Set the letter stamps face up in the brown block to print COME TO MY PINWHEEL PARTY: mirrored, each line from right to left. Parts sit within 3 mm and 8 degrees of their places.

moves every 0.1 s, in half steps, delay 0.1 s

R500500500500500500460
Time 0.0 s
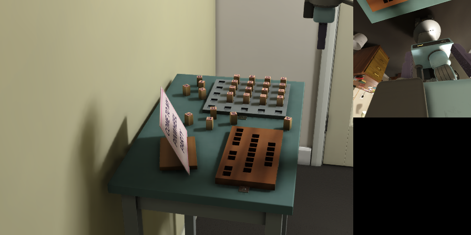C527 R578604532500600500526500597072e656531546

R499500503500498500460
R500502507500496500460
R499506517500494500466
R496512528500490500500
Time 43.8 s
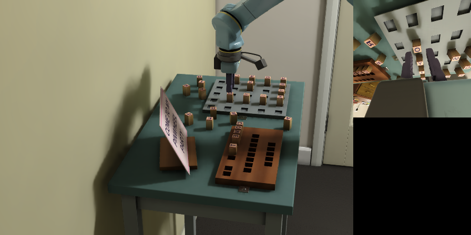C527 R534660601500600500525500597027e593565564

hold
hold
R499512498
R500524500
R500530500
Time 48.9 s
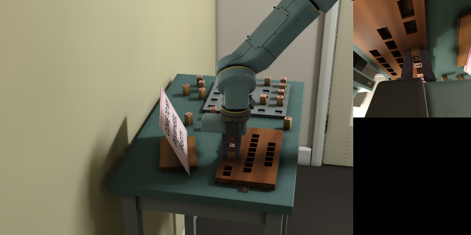C527 R530667523500600500403500525016e593565537

R503500501
hold
hold
R503500501500500500511
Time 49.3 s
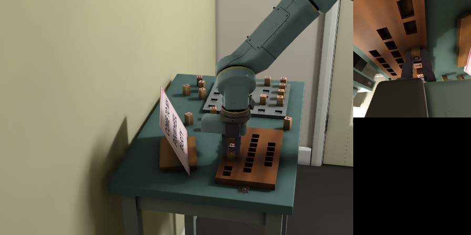C527 R530667523500600500403500525016e593565537

hold
hold
hold
R500494500
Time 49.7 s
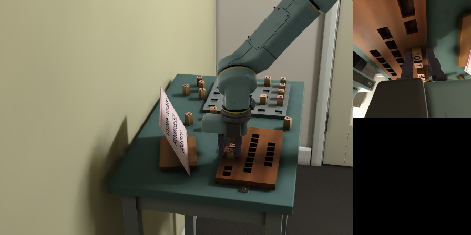C527 R530667524500600500403500525027e593564537

R502484499
R503474501500502500500
R501470506500506500500
R495476519500518500500
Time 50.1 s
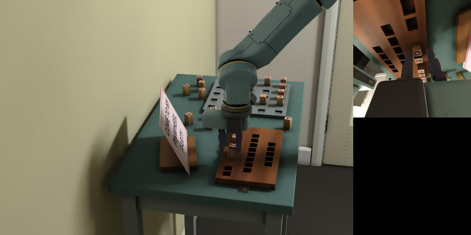C527 R531663524500600500403500526027e594563537

R488488538502532499500
R482498560502546499500
R476500577501558502500
R473500591501564502500
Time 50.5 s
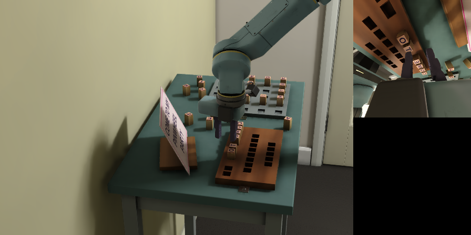C527 R528660531500600501411500546027e595562539

R469500597501564502500
R469500600502564503500
R467500601502566503500
R469500600501564502500
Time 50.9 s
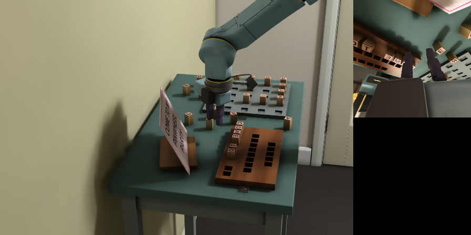C527 R522660555499600502449498586027e592565545

R469502600501562502500
R467500601502564503500
R468500603502566503500
R467502601500564504500
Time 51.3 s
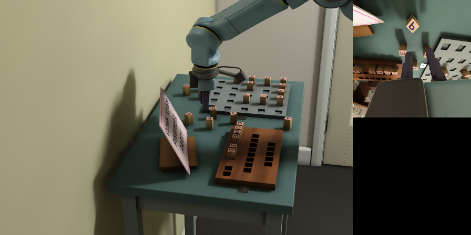C527 R515660577498600504495496600027e586572552

R467500606500564504500
R467500606500564504500
R467500606500564504500
R470502599500562504500
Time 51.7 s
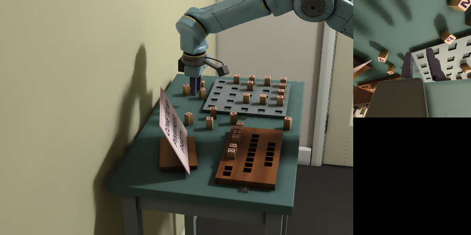C527 R508660599497600505543497590027e580582562

R472502594500562504500
R477502579499556505500
R483504557498542504500
R488506538499528503500
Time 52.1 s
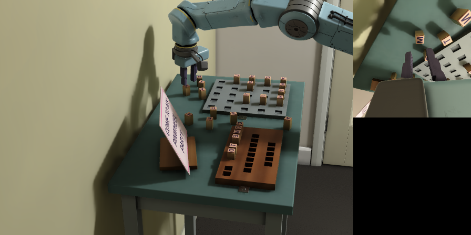C527 R503660618496600506577499564027e576598574

R492510518501514502500
R499508505
hold
R500502500500500500500
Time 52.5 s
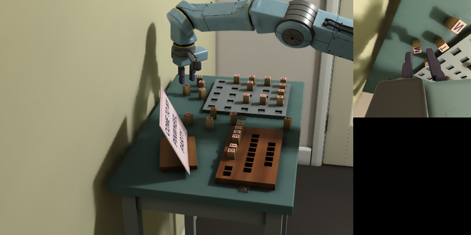C527 R501662622496600506583500556027e575605579

hold
hold
R500512500500502500500
R500524500
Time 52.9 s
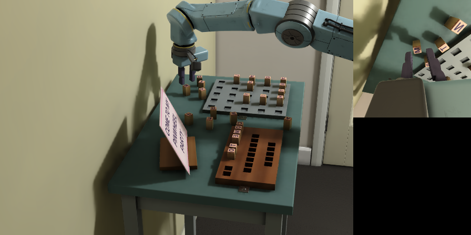C527 R501662622496600506583500556027e575605579

R500528500
R501522502500500500484
R501514502
R503506501
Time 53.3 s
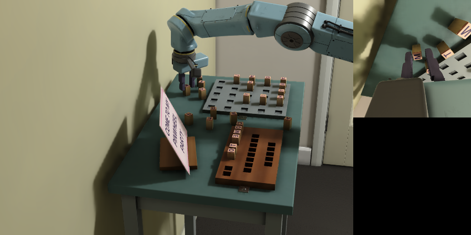C527 R501668622496600506583500556021e574607579

hold
R501500502
hold
R500500500500500500490
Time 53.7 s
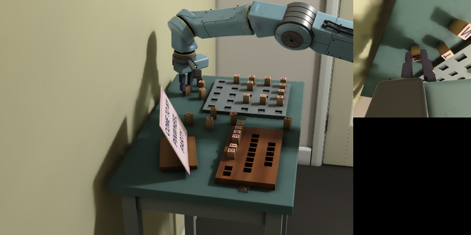C527 R502668622496600506583500556016e574606579

R500496500
R500480500
R500462500
R501458497500502500500
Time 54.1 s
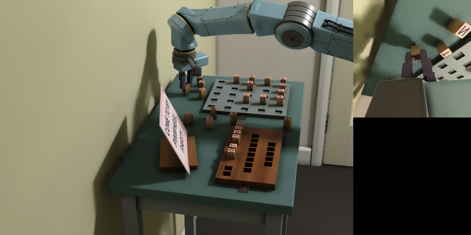C527 R502665622496600506583500556016e575606579

R501462490
R505468474500504500500
R510470454500506500500
R515480431500510500500e505438430
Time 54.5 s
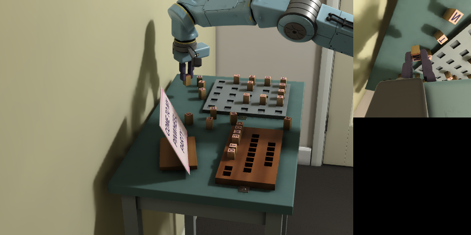C527 R502657618496600506585500553016e576600577

R517494415499514498500
R519500403499518498500
R521500402500520500500
R521500399500524500500
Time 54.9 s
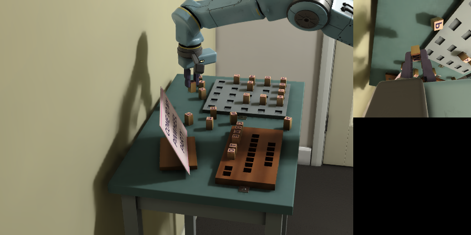C527 R506656602497600506589500545016e578587560

R520500397499526498500
R521500399499526498500
R520500397499526498500
R521498399501528497500
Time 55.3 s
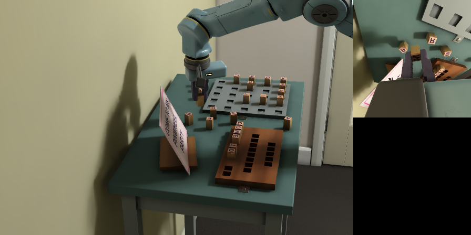C527 R510656580498600506596500528016e581579543

R520500400501528497500
R520500397500528500500e523492421
R521500399500526500500
R522500401500526500500
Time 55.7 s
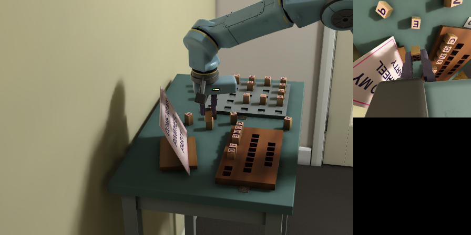C527 R514656557500600507600499506016e586576526

R521500399499526498500
R522500396499524498500
R520500400500520500500
R520500404500516500500
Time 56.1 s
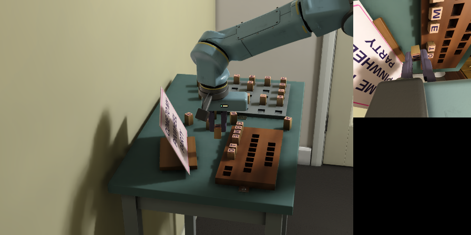C527 R519655535502600507599499487016e592575512

R518502417502512499500
R513504436502510499500
R510504454500508500500
R506508475
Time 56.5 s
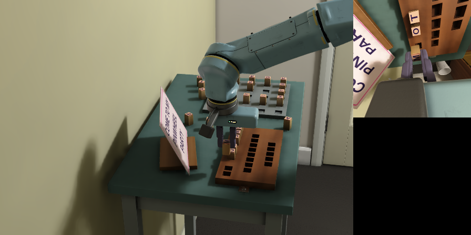C527 R523656516503600508597499476016e597576501

R503510489
hold
hold
hold
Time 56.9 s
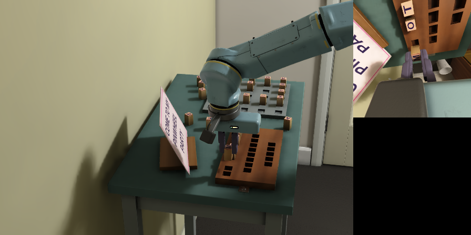C527 R523657514503600507597499475016e598577499

R500516500
R500530500499500498500
R500532500
R500522500
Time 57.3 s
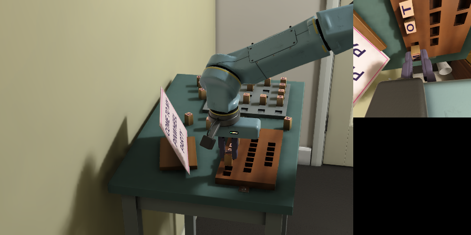C527 R523661514503600507597498475016e597579499

R500518500
R500520500
R500528500
R500534500
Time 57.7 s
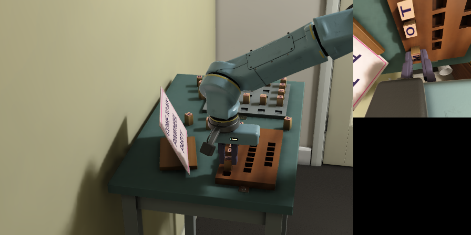C527 R523665514503600507597499475016e596581498

R500518500
R500502500
R500500500
hold
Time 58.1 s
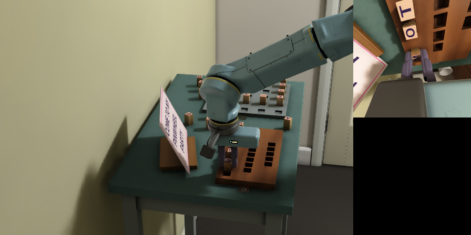C527 R523667514503600507597498475016e595581498

hold
R500500500502500499511
hold
hold
hold
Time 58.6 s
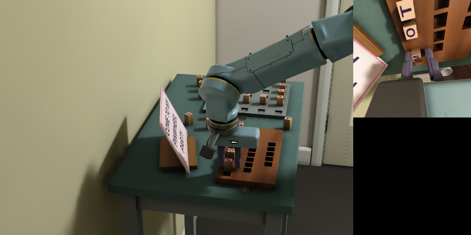C527 R523667514504600507597498475027e595582498

R500494504e502500496
R499484514
R503474528498500501500
R510470548
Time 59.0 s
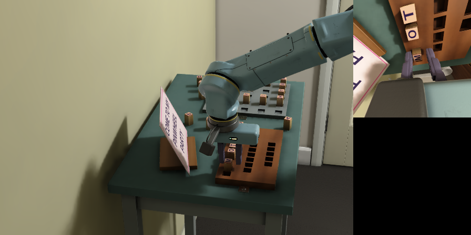C527 R523664516504600507597498475027e596581498

R517474567
R518486585498500501500
R521496597
R523500601498500501500
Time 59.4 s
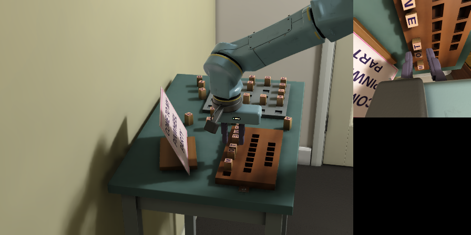C527 R527660531503600506597499475027e596574505

R524500600498500501500
R525500604498500501500
R525500604498500501500
R524500602498500501500
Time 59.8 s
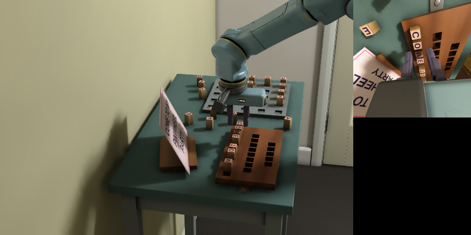C527 R532660553502600504597499476027e595569517

R524498602497500502500
R524500602e489492560
R525500604498502501500e489498560
R523500601498502501500e490498562
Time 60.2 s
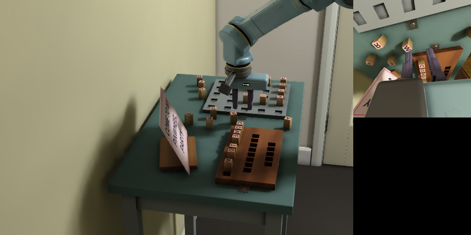C527 R538660576501600502597500476027e593566530

R523500598498500501500
R520500588
R518500569
R513500548
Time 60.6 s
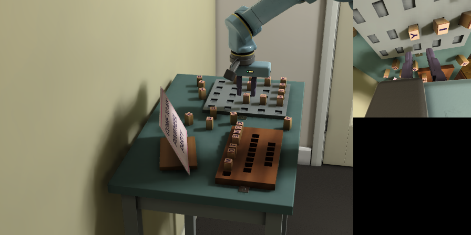C527 R542660594500600501597500475027e591566544

R507502531498500501500
R502502515
R500502504
hold
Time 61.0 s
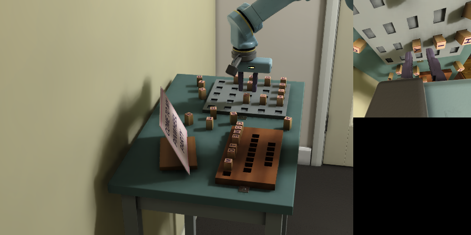C527 R544660602500600500597500475027e591566549

hold
hold
R500512500
R500524500
R500528500
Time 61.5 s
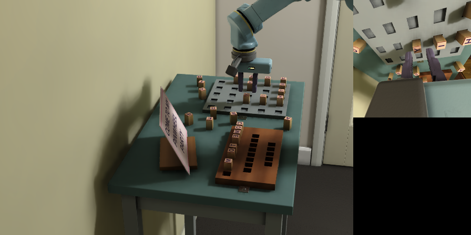C527 R544661601500600500597500475027e590566549

R502522499500500500485
R503514498
R503506498
hold
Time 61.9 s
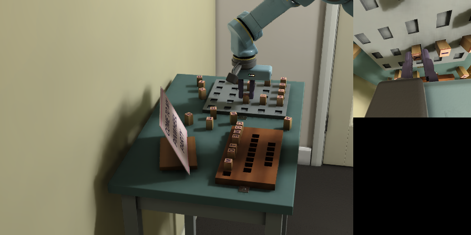C527 R544666601500600500597500475019e589569550

hold
R500486500
R502470499500500500490
R500460496
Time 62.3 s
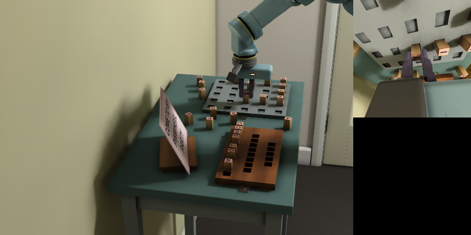C527 R545664601500600500597500475017e589568550

R497460488
R494466474
R489474458
R484488438
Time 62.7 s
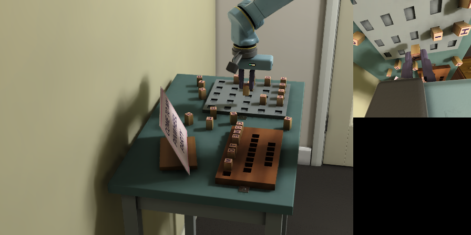C527 R544656597500600500597500475016e593564547

R481496421
R478500408
R477500402e508504435
R476500398
